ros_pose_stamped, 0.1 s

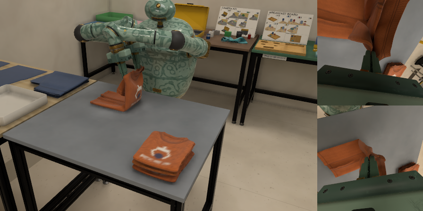R 416 3 200, 8 28 -96, 0 96 29, 3. L 546 3 193, 0 29 -96, 1 96 29, 2. Base. Camera 1639 669 686, -81 -36 -45, -42 91 3
right_pose: {position: {x: 0.4163, y: 0.0027, z: 0.2001}, orientation: {x: 0.007, y: 0.989, z: 0.144, w: 0.039}}
right_gripper: {position: 0.0027}
left_pose: {position: {x: 0.5460, y: 0.0030, z: 0.1931}, orientation: {x: 0.003, y: 0.989, z: 0.145, w: 0.000}}
left_gripper: {position: 0.0024}
base: {forward: 0.0000, left: 0.0000, turn_left: 0.000}

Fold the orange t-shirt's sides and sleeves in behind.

right_pose: {position: {x: 0.4164, y: 0.0019, z: 0.2016}, orientation: {x: 0.006, y: 0.988, z: 0.150, w: 0.048}}
right_gripper: {position: 0.0053}
left_pose: {position: {x: 0.5447, y: 0.0026, z: 0.1956}, orientation: {x: 0.045, y: 0.988, z: 0.147, w: -0.008}}
left_gripper: {position: 0.0000}
